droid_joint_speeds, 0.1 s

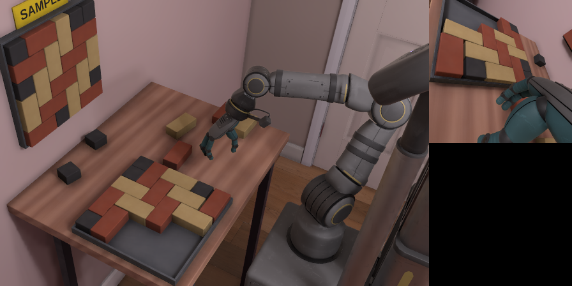R joints 121 39 130 122 -15 61 -31, 351 7 80, -11 -11 -99, 69 70 -15, 50, tips 13 8 105, 17 70 105, 4 70 105. Torso joints 358. Base. Camera -24 886 940, 31 -69 -66, -88 -47 7

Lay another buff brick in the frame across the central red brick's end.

[0.35, 0.07, -0.20, -0.06, -0.16, -0.13, 0.19, 0.38, 0.000, 0.000, 0.000, 0.000, 0.000, 0.000, 0.000, 0.000, 0.000, 0.000, 0.000, 0.000, 0.00]
